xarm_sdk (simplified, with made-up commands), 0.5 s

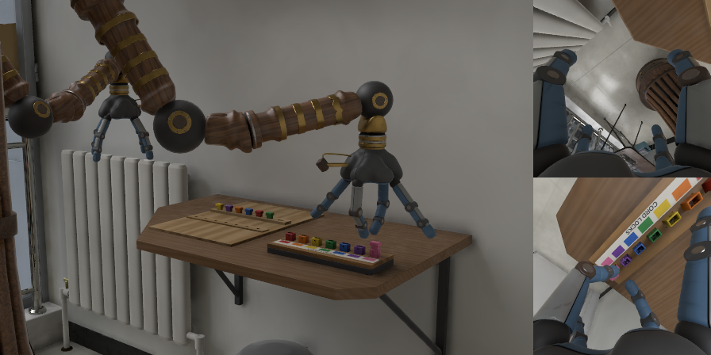R 374 -807 84, -2 0 -100, 99 -17 -2, 23, tips 0 -21 179, 143 0 160, 0 21 179, -142 0 161. L 591 84 175, 0 0 -100, 0 -100 0, 195, tips 0 110 179, 110 0 179, 0 -110 179, -110 0 179. Camera -939 -1260 432, 87 47 -17, 48 -88 0
right.set_servo_cartesian([374.0, -807.3, 83.7, -179.1, -0.1, 80.3])
right.set_gripper_position(100)
right.move_thumb(0.0, -21.3, 178.6)
right.move_index(142.7, 0.0, 160.5)
right.move_middle(0.0, 21.3, 178.5)
right.move_ring(-142.1, 0.0, 161.1)
left.set_servo_cartesian([591.3, 84.1, 175.0, -179.9, 0.1, 0.0])
left.set_gripper_position(850)
left.move_thumb(0.0, 109.8, 178.8)
left.move_index(109.7, 0.1, 178.8)
left.move_middle(0.0, -109.8, 178.8)
left.move_ring(-109.8, 0.0, 178.8)

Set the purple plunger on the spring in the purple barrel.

right.set_servo_cartesian([427.0, -700.4, 89.7, -178.9, -0.2, 80.3])
right.move_thumb(0.0, -21.4, 178.6)
right.move_index(145.5, 0.0, 157.9)
right.move_middle(0.0, 20.8, 178.4)
right.move_ring(-147.2, 0.0, 156.1)
left.set_servo_cartesian([591.6, 84.5, 174.8, -179.9, 0.1, 0.0])
